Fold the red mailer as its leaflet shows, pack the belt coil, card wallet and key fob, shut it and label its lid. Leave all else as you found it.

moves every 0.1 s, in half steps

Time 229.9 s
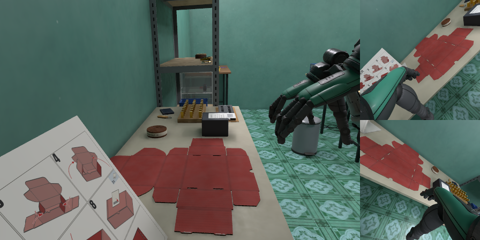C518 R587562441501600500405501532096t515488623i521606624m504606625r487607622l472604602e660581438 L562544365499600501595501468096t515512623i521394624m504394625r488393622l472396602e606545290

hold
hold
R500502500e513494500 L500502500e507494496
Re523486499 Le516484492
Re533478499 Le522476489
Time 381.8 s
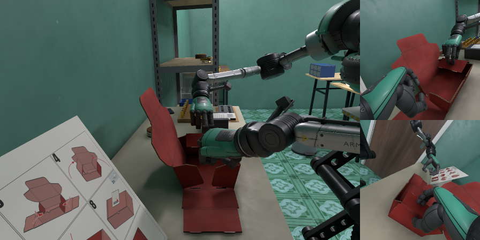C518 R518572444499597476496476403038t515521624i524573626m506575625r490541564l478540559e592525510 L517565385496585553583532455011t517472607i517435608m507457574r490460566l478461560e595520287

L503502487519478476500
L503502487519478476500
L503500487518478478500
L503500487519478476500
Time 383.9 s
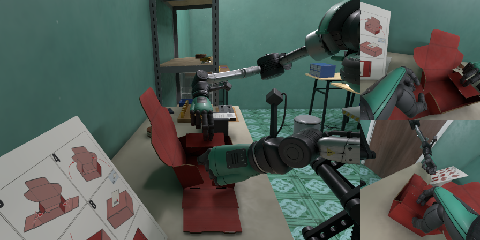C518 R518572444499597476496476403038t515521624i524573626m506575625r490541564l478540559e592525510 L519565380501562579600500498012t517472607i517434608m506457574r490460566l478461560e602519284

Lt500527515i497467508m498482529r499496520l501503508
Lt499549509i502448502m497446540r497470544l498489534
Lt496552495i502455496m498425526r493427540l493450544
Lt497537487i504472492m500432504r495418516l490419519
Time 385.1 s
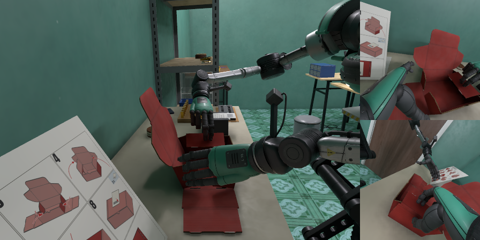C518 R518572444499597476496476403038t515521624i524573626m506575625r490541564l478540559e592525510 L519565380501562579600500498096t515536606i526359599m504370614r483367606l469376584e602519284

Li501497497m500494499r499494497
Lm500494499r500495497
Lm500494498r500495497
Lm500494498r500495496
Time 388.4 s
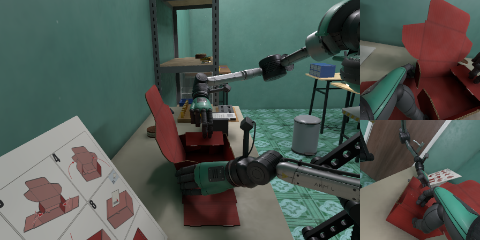C518 R518573447498594467495467406034t515521624i524569625m506571624r490541560l479541555e595526511 L512584400501562579600500499096t512532610i520373610m503385621r488387618l472388597e597545303

R500502497t501506500i500501500m500502501l500500498 L504500507t503496503i501505504m501504502r500502501l500502501
Rt500504500i500502500r500501498
Rm500502500r500501500l500500501
Rt500499500i500505501r500499507l500499506 Li502506503m501506501r499501501
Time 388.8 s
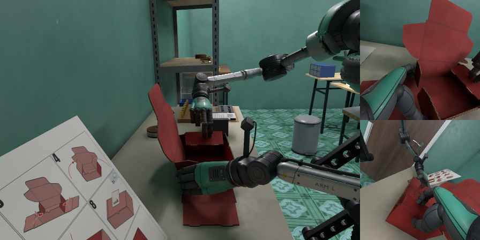C518 R518572447498594467495467406038t515519625i524571625m506574625r490541559l479540554e595526511 L512584400501562579600500499096t513528613i520373610m503383621r488387618l472390598e597545303

Rt500501500
Ri500503500 Lt502499500i502507504m501508502
Rt501504500
Rt501506500 Lt502498501m501508502r499501500
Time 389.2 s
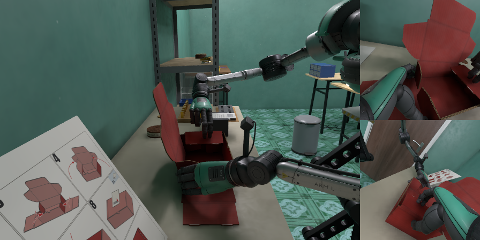C518 R518572447498594467495467406045t514515625i524574625m506574625r490540565l479539559e595527511 L512584400501562579600500499096t512527614i520375611m503384621r488388619l472390598e597545303

Rt501507499
R502504499t501508499 L501502504500500500500t502498501i501504502m500506501
R501506502500500500500t501509499 L498504504500498500500t500501500i500501500m500501500r500500501
R501508504502500499500t501509499 L497504505500494500500t499501499i500499499m500499499r500499500l500499499
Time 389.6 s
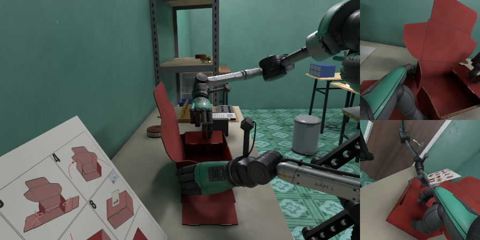C518 R518573448498594467495467406043t514516624i524574625m506574625r490540565l479540559e595527511 L512584400500562579600501499096t513527614i521375611m503385621r488388618l472390598e598545304

R502508506503500497500t502509499 L494506505t499503499i500498499m500497499r500498499l500498499
R502508506t502508499 L492508506t500503498i500498498m500497498r499497498l500497498
R501508504502500499500 L492508506t501503498i500497498m500497498r499497498l500497498
R501506502t502506500m500499501 L492508506500500497500t503505495i500497497m500492493r499492494l500495495
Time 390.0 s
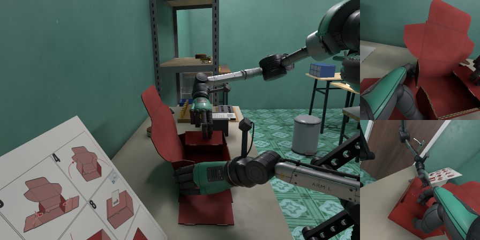C518 R518573449498595469494469405040t515521624i524575625m506576625r490540565l479540559e595526512 L511585401499562579600501501096t510532611i520371608m503381619r489385617l473386595e598547305

L494508505500502497500t505506492m500490490r498482485l497486485
L496506508502506499500t506505493i501499499m501490490r497482485l496486484
Rm500498500 L499502508500508500500t506503495r499489490l496488485
Rt502504500 L499500508500510500500t507502498r500498499l499497496
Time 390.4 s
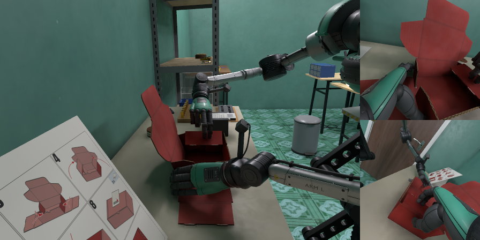C518 R518573449498595469494469405039t515521624i524575625m506575626r490540565l479540559e595526512 L510586402503562579600500496096t512537605i521369606m504370608r487367602l468373580e594545305

Rm500498500 L500500510502510499500i501501501l501502503
Rt502504500 L500498510500508500500t506501498r500502502
L502498509500506500500t506501498i502503502e485486497
Lt505501499i502504503r500501501e487490497
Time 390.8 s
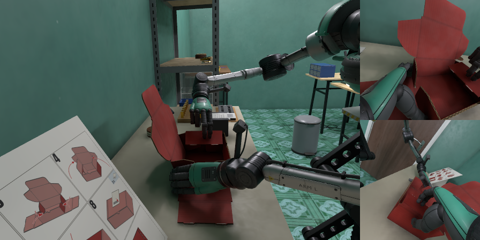C518 R518573449498595469494469405040t516519625i524575625m506574626r490540565l479540559e595526512 L510586403508562578600500490096t515537605i519367605m504369608r487369604l469374583e590542304

Rt501505499 L502498506500502500500i503505503
Rm500499500 Lt504500500i503506504
hold
Rt500506499 Li503506504
Rm500499500 Lt501496505i502503503m500504504r500504503l501504504
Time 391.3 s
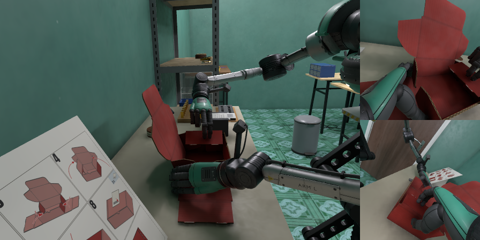C518 R518573449498595469494469405041t516518624i524575625m507574625r490540565l479540559e595526512 L510586403508562578599500490096t516537605i520369605m504369608r487369605l469374583e590541304

R501504502496502501500 L504496505t499494506i501502502m500505505r500505504l501504505
R504502505493504501500t499507499 L504494505500504500500m500505504r500505504l501503504
R504500505493504501500 L504492505500504500500m500505504r500504504l501502502
R503500503493504501500m500500499 L504494505500504500500t500496504r500503503l501503503
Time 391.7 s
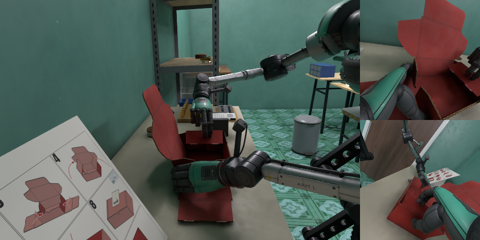C518 R518573450497594466492466406040t515519624i524575625m507574626r490540565l479540559e597527513 L511585404509562578599500488096t515535608i519367604m504375613r487375609l471379588e589541304

R501500502e504496505 L504494502t501496504m499500500
L503494503500504500500t501495504m500499499
Lt501497502m500502501r500502501l500502502
Rt499507500m500500501 Lt501494503i502507505m500505502
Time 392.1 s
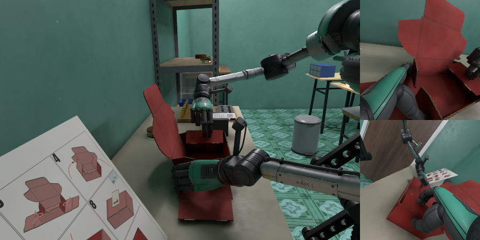C518 R518573450496594465491465407040t515519624i524575625m507574625r490540565l479540559e597526514 L511584404511562578599500487096t514533610i519367604m504375613r487377611l471381590e588540303

Lt501488507i502509507m500507503
L503498503t501485508i502510507
Lt502486508m501506502r500501501
Lt504488507l500501501
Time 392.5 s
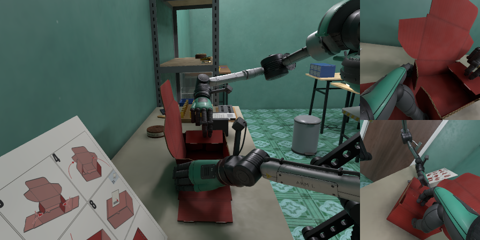C518 R518573451496594465491465407040t515519625i524575625m507574626r490540565l479540559e597526514 L511584404511562578599500486096t512528613i519373608m503377614r488379612l471382591e588540303

Lm501507503
Rt500507499 Lm500508503r500501501
R500504497503500497500t500504499i500496500m500496500 Lt504489505l500501501
R502510499516498497500t500502500i500495500m500494500
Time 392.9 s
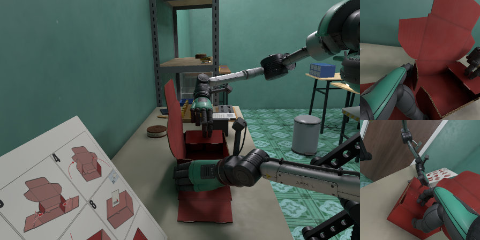C518 R518573451496594465491465407040t514519625i524575625m507574626r490540565l479540559e597526514 L511584404511562578599500486096t513527614i519374609m503378615r488380613l471383592e588539303

R503514500527496498500 Lt504489505i501505503m501509503r500502501l500502502
R503514500530496499500t501501500i500495500m500500499 Li500505503m501510504r500502502l500501501
R500510500527496498500i500495500 Lt503493504i500503503m500509504r500503502
R500508500524494498500m500502500 Lt501494503i500501501m500508503r500502501
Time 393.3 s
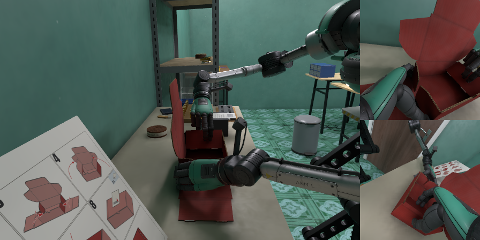C518 R518576451499599486493486401035t515519625i524568625m507571625r490540565l479540559e594523513 L511584404511562578599500486096t516526615i519376611m504379617r488381615l472384593e588540303

R501508502524494498500t501514498i499496499m500493499 Lt501495502i500499500m500505502
R501508502526496500500t500509498i500500499m500495499r500501499l500500499 Lt500497501
R500508500524496501500t500508498i500499499m500495499r500501498 Lt500499500m501504501r500501501l500499500
R502508499523496499500t500506499i500496500m500497500l500500498 Lt500501499i501500500m501504501
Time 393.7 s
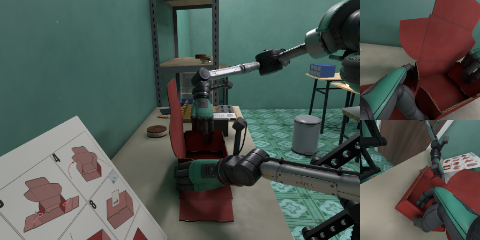C518 R519578452500600504497504400025t515525623i524566624m507566624r490541564l478540558e590520511 L511584404511562578599500486096t515526614i519374610m504379617r488382615l471384593e588540303

R500506500520496499500t500506500i499496500r500500498 Lt500501499m501503501
R500504500513498500500t500507499i499496499m500497499 Lt501502499i501500500l500501501
Rt500509498i499495499m499496499l501500499 Lm500502501
Rt500510498i500495499m499496499r499500499 Lr500500499
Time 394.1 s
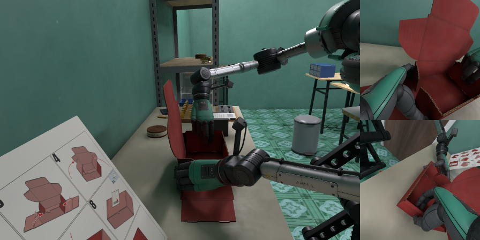C518 R519579453500599514498514401020t515528624i523563624m506563624r491541563l478540557e588519510 L511584404511562578599500486096t514528614i520374610m504380617r488383616l472385594e588540303

R500500500494498499500t500510498i500495499m500496499 Li501502501
R501498504482498500500t500512497i500494498m500496499l500500499
R502498509469500500500t500513497i499494499m500496499r500501499 Lt502499501i501503502r500499500
R500498510463500499500t500514496i499494498m500496499 Lt502498501m500502500
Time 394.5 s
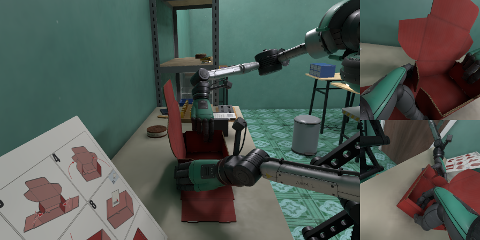C518 R519578453500600502499502400012t515532623i523559624m506559623r490541562l479540556e591521511 L511584404511561578599500486096t514528613i520375611m504380617r488383615l472385594e588540303

R499500508462500500500t501514496i499493498m500495498e518516506
R499500506462500500500t501515496i499492498m500493498r500500499l500501499
R499500506462500500500t501515495i499492497 Lt501501500m500501501r500501500
R499500506460500499500t501517495i499491497m499492497
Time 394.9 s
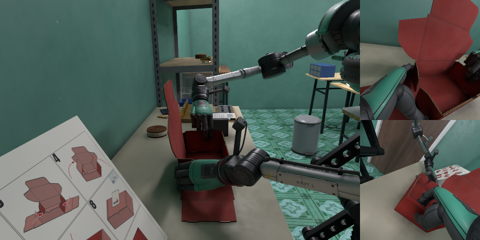C518 R519578454500597475499475403009t515533623i523558624m506557624r490541561l478540555e594525512 L511584404511562578599500486096t514527614i520375611m504380617r488382615l472385594e588539303

R498500504462500500500t501518494i499490497m499491496r500500499 Li501501501
R500502503464500501500t501518494m499491495l501500499 Lr500499500
R501502502469500500500t501519494i498489496m500490495
R500500500480500501500t501519493i497488495m500489494 Lt502500499
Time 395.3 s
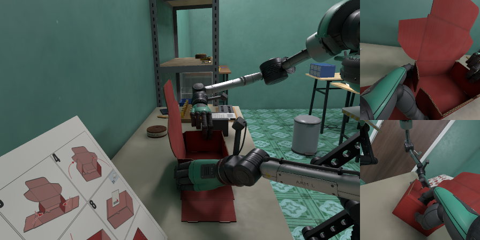C518 R519578455499587451499451413009t515535623i524559625m506558625r490541560l479540554e596530509 L511584404511562578599500486096t514528614i520375611m504380617r488382615l472385594e588539303

R500500497t502520493m499488493r500501499
Rt502520492i498486494m499487492 Lr500501500
hold
Rt502521492i498485494m499486492l500500499 Lt502499500i500503502m500502500
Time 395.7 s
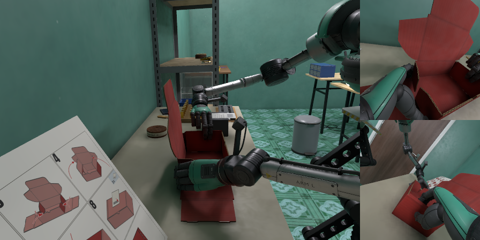C518 R519578455499586449499449414008t515535622i524559625m507558625r490542559l479540554e596531509 L511584404511562578599500486096t513527614i520374610m504380617r488383615l472385594e588539303

Rt502522491m498485491r500500499 L501500502t502498502i500505503m500503501
L503500500
Rt502524490i496484493m499484490
Lm500502500
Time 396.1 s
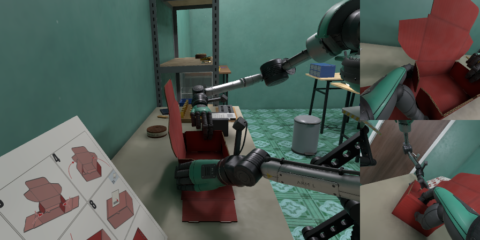C518 R519578455499586449499449414007t515536622i524558625m508558624r490542558l478540553e596531509 L511584404511562578599500486096t514527614i520376611m504381618r488383615l472385594e588539303

Rt502525489i496483492m497483489r500501499l500501499 L504500502t502497501
Rt502526489m495483489
Rt502527488i496482492m497482489
L501502502
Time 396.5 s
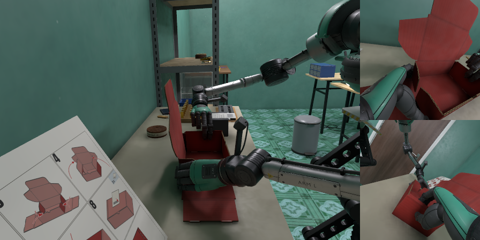C518 R519578455499586449499449414007t514536622i523558625m504558624r490543558l478541552e596531509 L512584403511561578599500486096t515527614i520376611m504380617r488383615l472385594e589539303

Rt505529487i497481491m500481488
hold
Rt506530486i500480490m501480487r499500499 Lt500499501i501504503
Rt505531485i500479490m498479486l500500499
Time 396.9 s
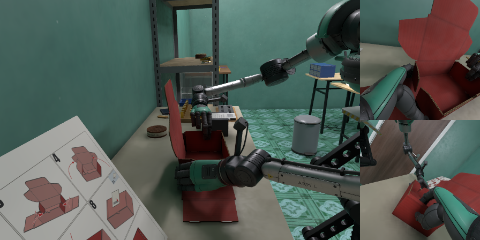C518 R519578455499586449499449414007t515536622i523558625m507557624r490543557l478541552e596531509 L512584403511561578599500486096t514527615i520376611m504380617r488383615l472385594e589539303

R500498497502498499500
R499500498514494499500t502534483i491483492
R496500498524490501500 Lt500497501i501505503m500503502
R497500497527494501500i493482491r500501499
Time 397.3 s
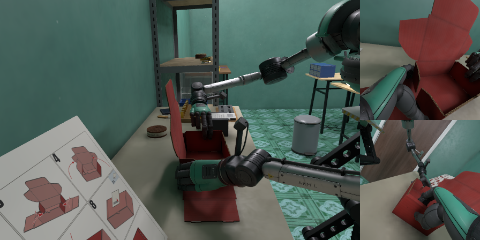C518 R518578455501591458502458409006t515536622i523557625m505556623r489543557l478541551e594529509 L512584403511561578599500486096t514526615i520377613m504382617r488383615l472385594e589539303

R499502496527498501500i497480490e492478509 Lt501494503i501502502m500503502
R500504497523500502500 L503500503i501502501
R500506500517500502500 Lt501494503m500502501
Lt501493503i501504502m500503501
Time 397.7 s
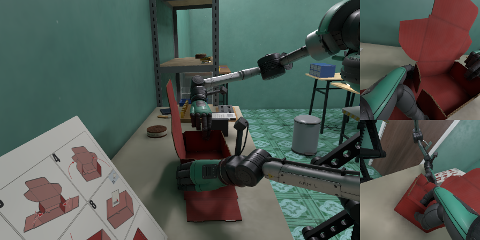C518 R518578455500597475503475403005t515535623i517555623m505555622r490543556l478541551e593525510 L512584403511561578599500486096t514523616i520379614m504384619r488383615l472385594e589539303

R498506501503500500500 Lt501493503l500501500
Lt501493503i501504502m500503501
Rt502534483i503481491m500483490 Lt502493502i501504502m500503501
Lt502493502i500504502m500503501
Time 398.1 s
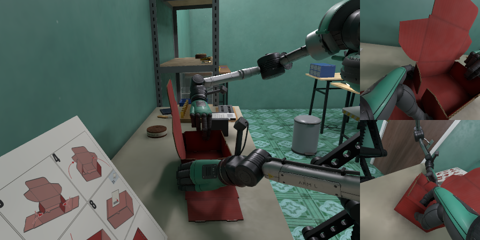C518 R518578455500597476504476403005t515535623i518555623m505555622r490543556l478541551e592525511 L512584403511561578599500486096t513517619i520382615m504386620r488383615l472386594e589539303

Lt502493502i500504502m500503501r500501500l500498499
Ri501482491m500483489 Lt502493503i500504503m501503502
Lt502493503i501505503m501504502
Lt501492503i501505503
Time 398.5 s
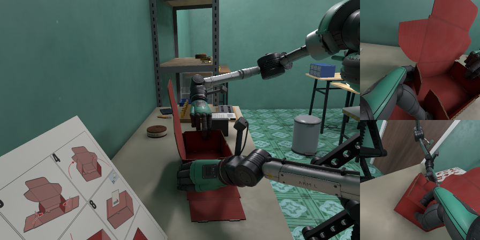C518 R518578455500597476503476403005t514535623i517555623m505555622r490543556l478541551e593525511 L512584403511561578599500486096t514511621i520384617m504389622r488384615l472384593e589539303

Rt501534483i502481491 Lt501491502i501506503m500504501l500501501
Lt501492502i501506503m500504501
Ri501483491 Lt501492501i501507503m500504502
Ri496488494 Lt501498501i500502501m500501500r500498499
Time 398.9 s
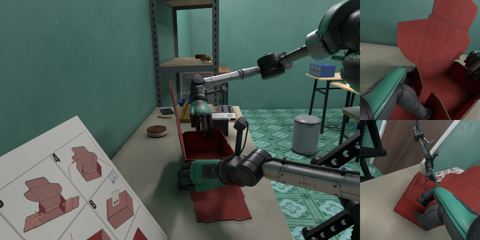C518 R518578455500597476503476403005t515535623i525554623m505555622r490543556l478541551e592525511 L512584404511561578599500486094t514501624i520390620m504394623r488384615l472385594e589539303

L498500501t500514497i500492495m500489494r500493496l499495495
Ri498486493m500482489 L497500500t501531489i501483490m500481489r500488491l498491491
Ri498484493 L496500495t503532484i501481488m500479487r500488491
L499498480t499520486l498494493
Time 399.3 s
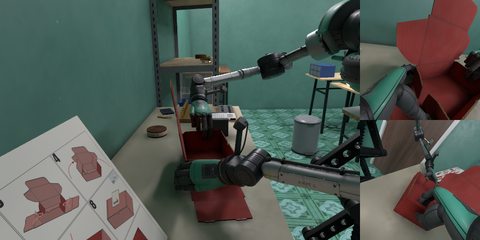C518 R518578455500597476503476403005t514535623i523555624m505555622r490543556l478541551e593525511 L511584403511562578599500486096t516527616i521375611m504376613r488373607l470378587e588539303

Rt501534483i497486494m500482489 L504492461t498509491m500493495
Ri498485493 L509478448497504505500t499503496
L515462449490510510500
L520452455487512516500
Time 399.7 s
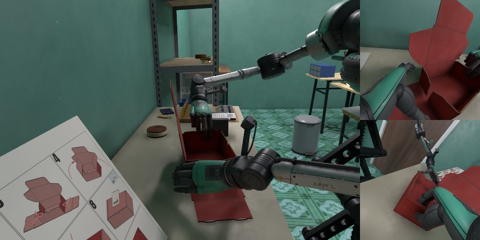C518 R518578455500597476503476403005t514535623i523555624m506555622r490543556l478541551e593525511 L513580394511565576598503483096t515536606i521370607m504370609r488369605l469375584e591531295

L521450465487514516500
L518464478489512512500
L508482491
hold
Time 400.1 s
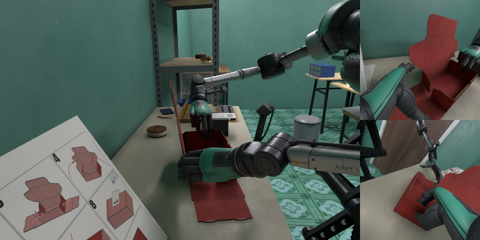C518 R518578455500597476503476403005t514535623i523555624m506555622r490543556l478541551e593525511 L517572388510571570596511475096t515536606i521370607m504370608r488369605l469375584e593523289

hold
hold
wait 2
Lt500498502i499503503m500508503r500501501
Lt501491508i496511509m500539507r499518507l501507508
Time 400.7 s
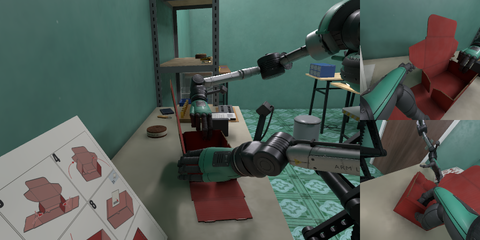C518 R518578455500597476503476403005t514535623i523555624m506555622r490543556l478541551e593525511 L517572388510571570596510475096t515536606i521370608m504371609r488370605l469375584e593523289

Lt502485513i495519514m501572490r500565503l503538522
Lt499481513i496520512m502572466r501581476l508574507
Lt500484509i497515508m502544460r503563453l508575472
Li499507503l505544458
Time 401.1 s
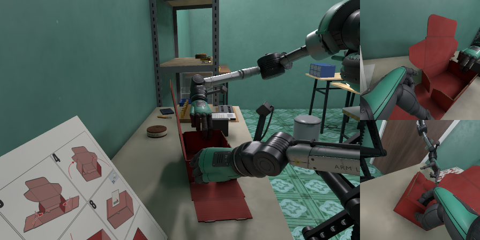C518 R518578455500597476503476403005t514535623i523555624m506555622r490543556l478541551e593525511 L517572388510571570596510475079t515517621i516392623m506453583r489454585l477450592e593523289

Lt500495502m501504492r501506482l501511470
Lm500501498l501501491
L498500501500500503500t499497501i500503501r500500498l501500494
L500496503492506509500t499492502i499508502l501500496
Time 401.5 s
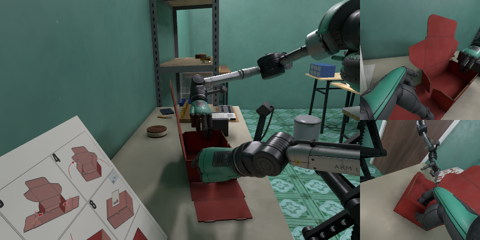C518 R518578455500597476503476403005t514535623i523555624m506555622r490543556l478541551e593525511 L517572388510571570596511475071t515512623i515395624m506456574r490460567l479462562e593523289

L502490506486514517500t500488501i500511501
L501486507481518521500t500489500i500513500
L502486509479518522500t500491498i500512494
L503486510481518524500t500492493i500513486
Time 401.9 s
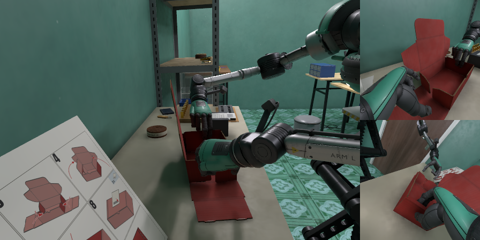C518 R518578455500597476503476403005t514535623i523555624m506555622r490543556l478541551e593525511 L517570389506581559590521462049t515498624i515411624m506456574r490459566l479461560e592523289

L504488507481518524500t501488486i501511484
L502486509479520525500t500489485i501510489
L502486509478520523500t500490489i501510496
L503486510479518522500t501489495i501508499
